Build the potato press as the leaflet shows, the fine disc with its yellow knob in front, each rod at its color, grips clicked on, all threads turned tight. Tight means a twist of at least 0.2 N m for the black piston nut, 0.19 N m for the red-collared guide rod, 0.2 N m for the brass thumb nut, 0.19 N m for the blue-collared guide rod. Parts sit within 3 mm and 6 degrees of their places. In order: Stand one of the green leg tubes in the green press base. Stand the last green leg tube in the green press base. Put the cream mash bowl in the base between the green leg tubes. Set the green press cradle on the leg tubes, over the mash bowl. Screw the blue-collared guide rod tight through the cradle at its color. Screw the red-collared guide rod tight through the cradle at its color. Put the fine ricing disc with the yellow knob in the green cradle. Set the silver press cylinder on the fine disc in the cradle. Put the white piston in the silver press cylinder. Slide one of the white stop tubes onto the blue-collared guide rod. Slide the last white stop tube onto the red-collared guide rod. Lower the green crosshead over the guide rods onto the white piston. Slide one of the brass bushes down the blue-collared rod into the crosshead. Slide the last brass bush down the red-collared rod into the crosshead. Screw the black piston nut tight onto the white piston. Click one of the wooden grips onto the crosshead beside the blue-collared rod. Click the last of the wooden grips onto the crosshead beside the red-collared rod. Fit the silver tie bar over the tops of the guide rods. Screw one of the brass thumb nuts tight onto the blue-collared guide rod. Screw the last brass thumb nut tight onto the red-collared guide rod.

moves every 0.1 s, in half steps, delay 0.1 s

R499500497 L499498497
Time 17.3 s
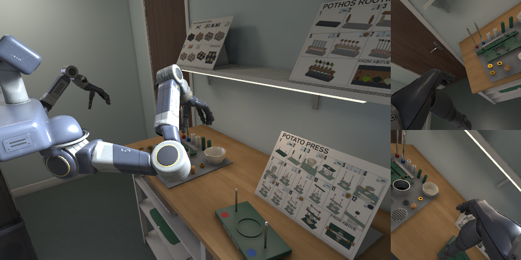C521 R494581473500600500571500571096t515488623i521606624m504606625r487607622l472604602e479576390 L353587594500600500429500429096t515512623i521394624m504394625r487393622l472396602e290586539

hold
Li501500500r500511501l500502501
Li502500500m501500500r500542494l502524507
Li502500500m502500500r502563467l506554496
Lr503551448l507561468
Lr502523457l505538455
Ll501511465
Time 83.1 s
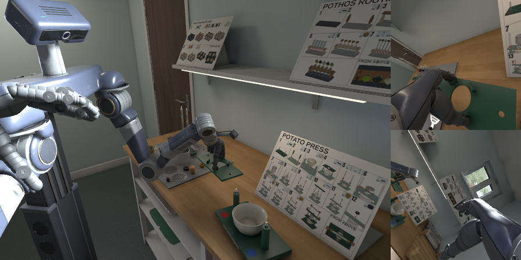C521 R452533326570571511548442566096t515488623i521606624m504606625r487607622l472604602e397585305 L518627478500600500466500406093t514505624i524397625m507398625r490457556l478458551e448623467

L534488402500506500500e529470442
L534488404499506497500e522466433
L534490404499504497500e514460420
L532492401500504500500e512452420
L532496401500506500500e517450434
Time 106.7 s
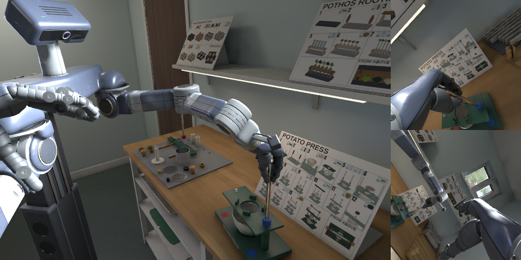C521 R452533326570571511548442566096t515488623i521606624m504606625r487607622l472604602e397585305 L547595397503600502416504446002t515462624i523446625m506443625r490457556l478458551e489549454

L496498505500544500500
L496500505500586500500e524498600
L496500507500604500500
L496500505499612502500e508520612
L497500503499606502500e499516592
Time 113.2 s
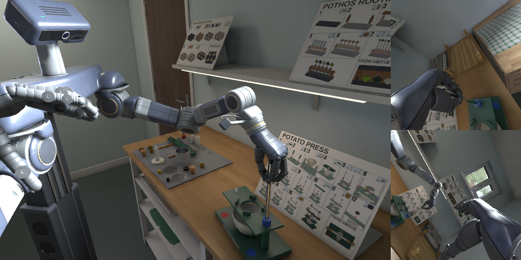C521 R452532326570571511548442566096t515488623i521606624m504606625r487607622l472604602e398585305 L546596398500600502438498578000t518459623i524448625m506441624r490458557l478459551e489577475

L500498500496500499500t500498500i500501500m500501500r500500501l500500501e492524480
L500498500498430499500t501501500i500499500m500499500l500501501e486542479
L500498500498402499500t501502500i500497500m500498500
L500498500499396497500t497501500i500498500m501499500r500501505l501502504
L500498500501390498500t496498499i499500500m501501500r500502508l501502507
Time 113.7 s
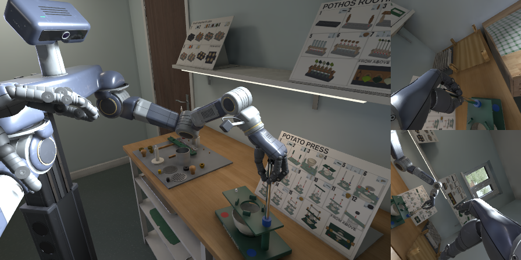C521 R451533326570571511548442566096t515488623i521606624m504606625r487607622l472604602e397585305 L546596398500600501410499544005t518462624i524446625m506439625r490458558l478460553e488580470

L499498502500386500500t498492497i499504499m500504499r500501506l501501505
L499496502500388500500t500486495i499506498m499506498r500499499l500499500e495454414
L501496503501392498500r500500497l501499497
L501496504501442498500t501492497i499503499m500504498r500500497
L498498506501528498500i499501500r500500497l501499498
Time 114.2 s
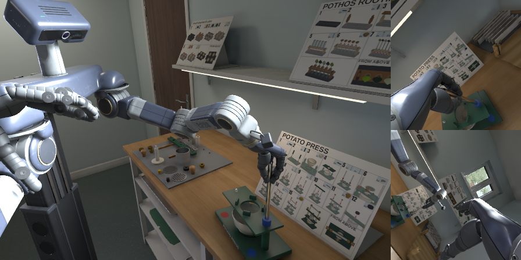C521 R452533326570571511548442566096t515488623i521606624m504606625r487607622l472604602e398585305 L547596397499600500410500457002t515461623i523448624m506440625r490459561l479460555e486571451

L498500508500588500500t503490497i499502500m500506498l500500498
L498500508497612501500t502488497i499504499m500506498r499500497l500500498
L498500508497616501500t500487496i499505498r499499497l500500498e505532582
L498500506498612499500i499507497m500504498e504516564
L499500504498608499500t497489496l500499499
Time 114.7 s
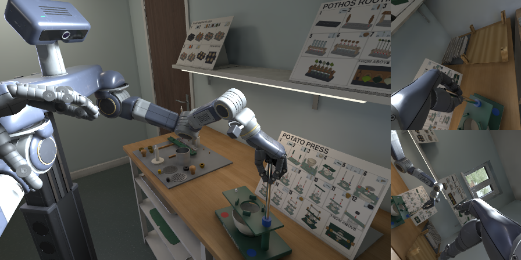C521 R452532327570571511548442566096t515488623i521606624m504606625r487607622l472604602e398585305 L546596398499600501413499549001t519460624i524447625m506441625r490459557l479460552e488580471

L499500504498606499500i498507497r500499499l500499499
L499500502498602499500e508474502
L500498500496568499500
L500498500496528499500
hold
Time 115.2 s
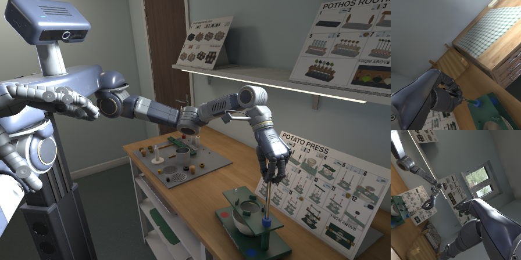C521 R452532326570571511548442566096t515488623i521606624m504606625r487607622l472604602e398585305 L546596398500600501465499594000t518460624i523448624m506441624r490458556l478459551e490576472

Lt496489495i499504498r500499499
L498498499498498499500t496491496
L498498499498466499500t499496499i500502500m500501500e490528492
L498498499498422499500t501500500i500499500m500499500r500501500e482548484
L498498499499398497500t501501500i500498500m500498500
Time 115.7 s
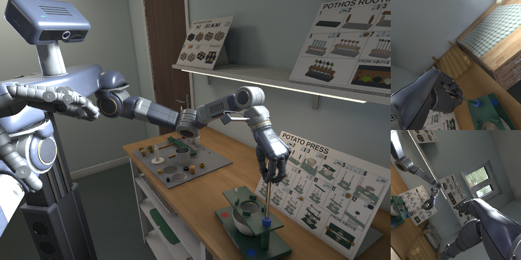C521 R452532326570571511548442566096t515488623i521606624m504606625r487607622l472604602e397585305 L546596398499600501440499580002t518461624i524449625m506440625r490457556l478459551e488582471

L500498500501392498500t501503500i500496500m500498500
L500496500500388500500t497499500i500498501m501500500r500502510l501502508
L500496500501386498500t497493498i499502500m501503499r500502509l501502507
L501496503501386498500t498487496i499506498m500506498r500500504l500501503
L501496503501386498500t500486495i499507498m500506498r500500497l500500498
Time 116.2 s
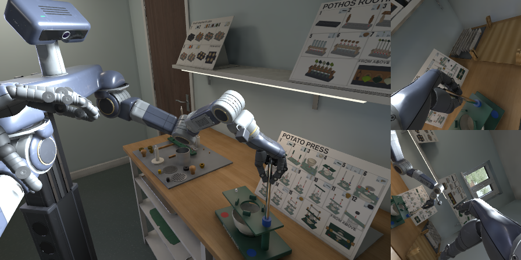C521 R452533326570571511548442566096t515488623i521606624m504606625r487607622l472604602e397585305 L546596397499600500401499486003t515461624i524447625m506439625r490460564l479461557e486579456

L499498504501430498500t502489496i499504498m499505498r500500497
L498498506501520498500t503491497i499501500m500504499r500500497l501499498e505508523
L498500508500588500500t503490497i499501500m500506498r500500497l501499498
L497500510498614499500t503488496i499502499l501499498
L498500508498618499500i499504498r500499497l500500498
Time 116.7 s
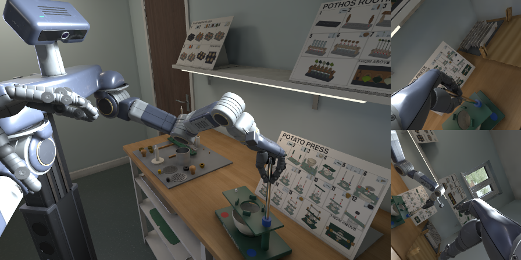C521 R452532327570571511548442566096t515488623i521606624m504606625r487607622l472604602e398585305 L546596398500600500400500509002t518460624i524446625m506441625r490460559l479460553e486581461

L499500504500616500500t499488496i498506498
L499500502500612500500t497489496i498508497l500499498e507496542
L499500502498610499500i498507497r499499499l500499499
L499500504496594499500t498491497i499505498m500503499
L499500502496518499500t500497499i500501500m500501500r500500501l500501501
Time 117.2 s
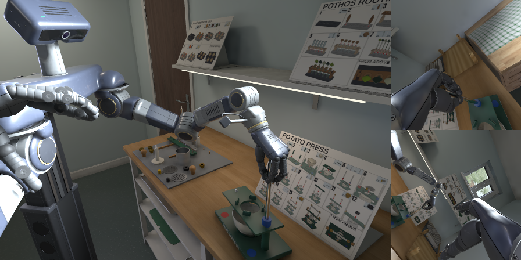C521 R452532326570571511548442566096t515488623i521606624m504606625r487607622l472604602e398585305 L546596398500600501454499589001t518460624i523446625m506441625r490458557l478459551e488580470

L498498499498438499500t500501500i500499500m500499500r501501501e490524492
L498498499498400499500t500502500i500497500m500498500
L500500500498392499500t497501500i500499500r500501504l501501504
L500498500500388500500t497497499i500501500m500501500r499501508l501501507
L499498502500386500500t498491497i499505499m500504499r499500506l500500505
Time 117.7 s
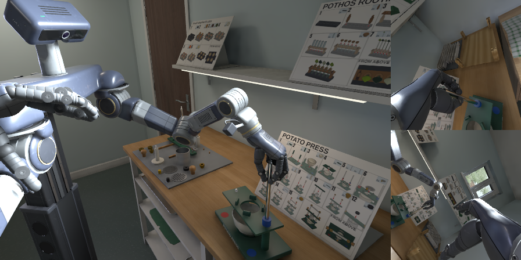C521 R452533326570571511548442566096t515488623i521606624m504606625r487607622l472604602e397585305 L546596398499600500403499524006t516463624i524445625m506439625r490460562l479461556e486583463

L499498502501386498500t500486495i498507498m500506498r500499500l500499500
L499496502501388498500t502485495m500506498r500500497e490438408
L499496504501448498500i499505498r500500497
L498498506501538498500m499507497r500500497l501499498
L498500508500596500500t504489496i499504498m499507497l500499498
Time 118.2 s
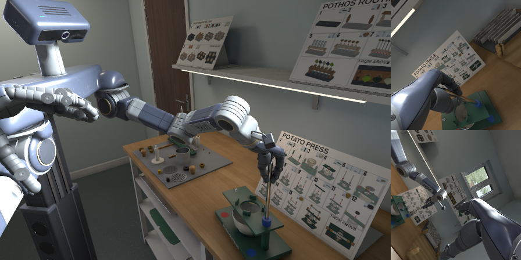C521 R452533326570571511548442566096t515488623i521606624m504606625r487607622l472604602e398585305 L546596397500600501404500470002t514461624i523448625m506440625r490460561l479460555e485577452

L498500508500614500500t504488496r500499497l500500498
L498500506500616500500t501487495i499505498r500499497l500500498e505528573
L499500504498616499500i498507498l500499498
L499500502497614501500t497488496i498508497r500499498l500499498
L499500502497610501500
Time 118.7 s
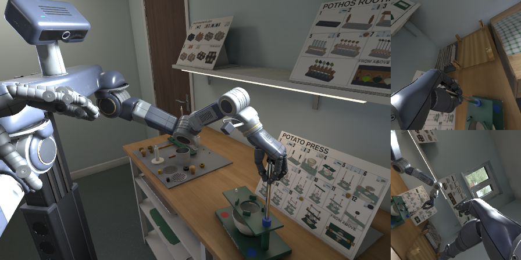C521 R452532326570571511548442566096t515488623i521606624m504606625r487607622l472604602e398585305 L546596398499600502428498570001t518460624i524446625m505442624r490458557l478458552e487583469

L499498502496582499500t498492497i499505498m500503499
L497498501496498499500t500498499i500501500m500501500r500500501l500500501e493514489
L498498499498422499500t501501500i500498500m500499500e484534484
L498498499499392497500t501502500i500497500m500497500
L498498499499386497500t497501500i500504500m501499500r500502509l501503507
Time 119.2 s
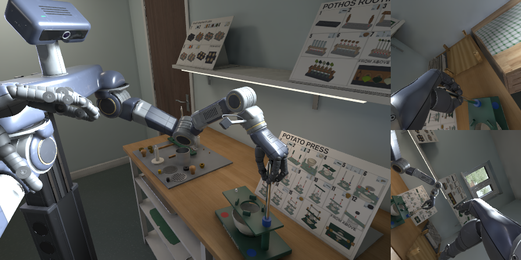C521 R452533326570571511548442566096t515488623i521606624m504606625r487607622l472604602e397585305 L546596398499600501418499557005t518462624i524445625m505440625r490458557l478458552e485586466

L500496500501384498500t497495499i499503500m501502500r500502508
L500496500501384498500t498489497i498506498m500506499r500500504l501501503
L499498502501386498500t501485495i498506497m500507497r500500497l501500497
L499496504501404498500t502488496i499504498m500506497r500500497l501500497
L498498506501482498500t503490497i499503499m500506498r500500497l500500498e502484488
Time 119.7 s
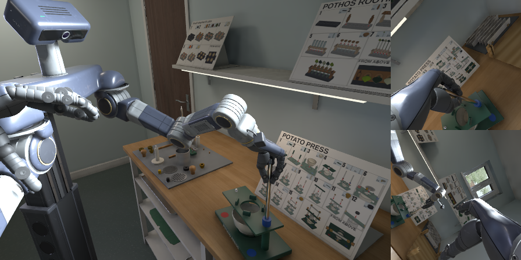C521 R452533326570571511548442566096t515488623i521606624m504606625r487607622l472604602e397585305 L546596397499600500410500457002t514461624i524448625m506440625r491460562l479461556e483577446

L498500506500568500500t503491497r500500497l500500498
L498500508497608501500t503490496m499507497
L498500508497616501500t502488496i499505498r499500497l500499498
L497500503500618500500t499487495i498507497m500506497l500499498
L497500503499618497500r500499498
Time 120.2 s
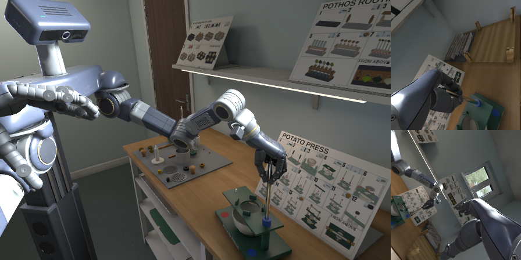C521 R452532327570571511548442566096t515488623i521606624m504606625r487607622l472604602e398585305 L546596398499600501409498542001t518460624i524447625m505442624r490460558l479460553e485586463

L499498504498616499500t497488496l500499498
L499498502498608499500t497489496m500504498r500499499l500499499
L498498499496542499500t499495498i499503499m500502499e502492494
L498498499496454499500t501500500i500499500m500499500r500501501l500501501
L498498499498404499500t500501500i500498500m500498500r500501501l500501501
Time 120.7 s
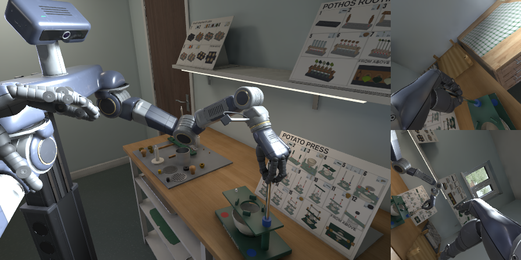C521 R452532326570571511548442566096t515488623i521606624m504606625r487607622l472604602e398585305 L546596398499600501447499585002t518461624i524447625m505442625r490459557l478459551e486583466

L498498499499388497500t498502500m501498500r500501503l500501503
L500496500499384497500t497498500i500501500m501501500r500500508l501501507
L500496500500384500500t498492498i499505499m501504499r500499506l501501505
L499498502500386500500t500486496i498507498m500506498r500499501l501500501
L499498502501388498500t501485494m499506497r500500497l501499497
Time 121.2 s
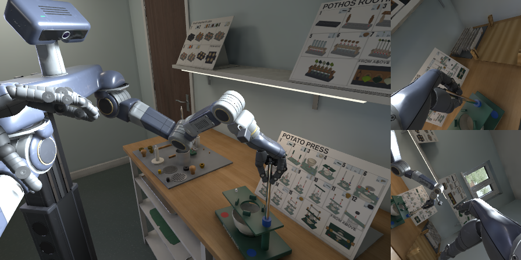C521 R452533326570571511548442566096t515488623i521606624m504606625r487607622l472604602e397585305 L546596397499600500400499494004t515462624i524447625m507440625r490460564l479461558e484584456

Lt503487496m499506498r500500497
L498498506501530498500t504490497i499503499r500500497l500500498
L498500508500592500500r500500497l500500498
L498500508500612500500l500500498
L498500506500618500500t501488496i499505498r499499498l500499498e509530570
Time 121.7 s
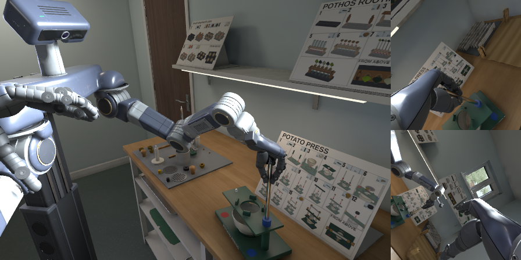C521 R452532327570571511548442566096t515488623i521606624m504606625r487607622l472604602e398585305 L546596398499600501401499511002t518461624i523446626m505442625r491460559l479460553e483585456

L497500503498618499500t498487495i499507497
L497500503498618499500t497487495i498508497r500499498l500499499
L499500504497616501500r500499499l500499499
L499498502496596501500t497488495m501505497r500499499l500499499
L497498501496552499500r500499499
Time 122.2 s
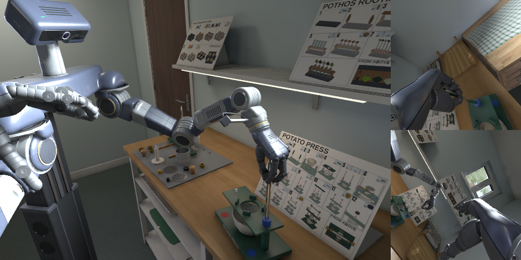C521 R452532326570571511548442566096t515488623i521606624m504606625r487607622l472604602e398585305 L546596398500600501459499591001t518460624i523447625m505442625r490458557l478458551e487582465

hold
hold
L497498501498454499500t497489496i499505498m500505498r500499500
L498498499500406500500t499495498i500502499m500502499
L498498499500388500500t501500500i500499500m499500500r500501500
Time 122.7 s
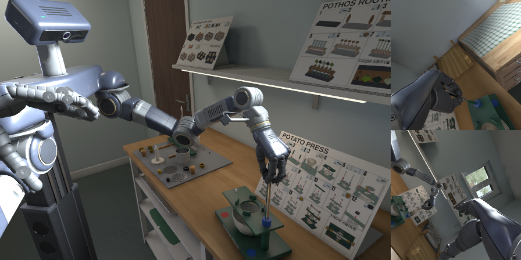C521 R452532326570571511548442566096t515488623i521606624m504606625r487607622l472604602e397585305 L546596398500600501435499576002t515461624i523448625m506440625r490457556l478458551e485586465

L500498500500384500500t500501501i500501501m500500501r500503510l501503509
L502498501501384498500t500496499i500499500m500503499l501503508
L501496503501384498500t499490497i499503499m500506498r500500505l500501504
L501498504501386498500t501485494i499504497m500508496r500499498l500499498e495448425
L501496504501394498500t501489496i499502499m500506497r500500497
